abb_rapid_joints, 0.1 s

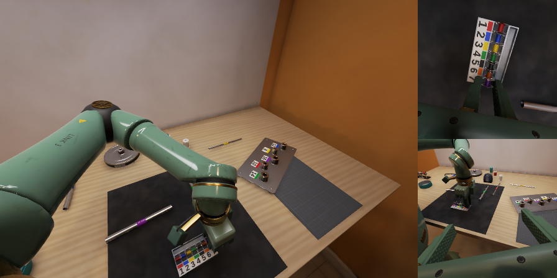R joints 16 41 22 142 -101 94 -66, 372 -188 216, 27 90 -35, 96 -21 19, 110. L joints 101 36 -102 132 -129 100 -149, 358 124 28, -4 4 -100, 57 82 1, 20. Torso joints 225. Base. Camera 194 40 472, 72 37 -59, 46 -89 0
T_ROB_R: MoveAbsJ [15.6,41.5,22.1,141.8,-101.3,94.4,-65.7], vmax, fine, tool0;
T_ROB_R: g_MoveTo 110.0;
T_ROB_L: MoveAbsJ [101.1,36.1,-101.9,132.1,-128.8,100.2,-149.1], vmax, fine, tool0;
T_ROB_L: g_MoveTo 19.9;
Set_torso [224.7];
Set_base [0.0,0.0,0.0];

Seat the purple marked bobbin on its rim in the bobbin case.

T_ROB_L: MoveAbsJ [100.8,36.0,-102.2,131.9,-129.2,99.9,-149.0], vmax, fine, tool0;
T_ROB_L: g_MoveTo 15.6;
Set_base [0.3,0.0,0.0];
